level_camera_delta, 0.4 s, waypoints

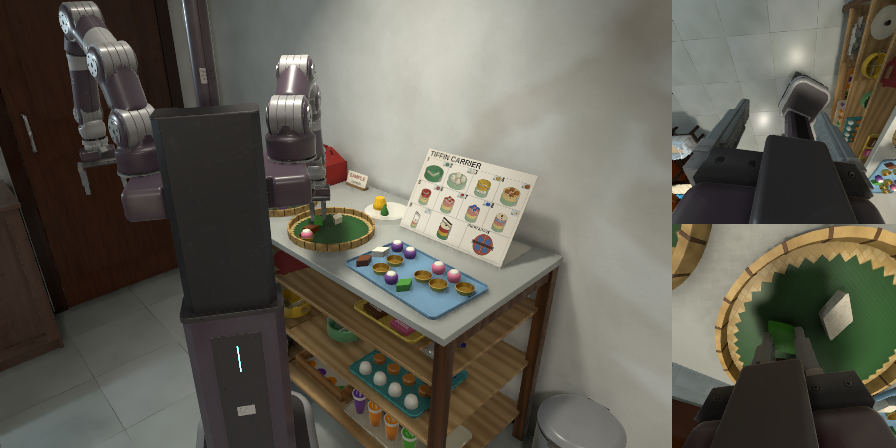R -87 755 1656, 0 100 0, 100 0 0, 30. L -718 521 1406, 0 100 0, 90 0 44, 94. Base. Camera 790, -1 43 90, 100 3 0

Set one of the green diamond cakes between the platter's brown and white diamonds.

R500504497500518500499 L500500500500500500500
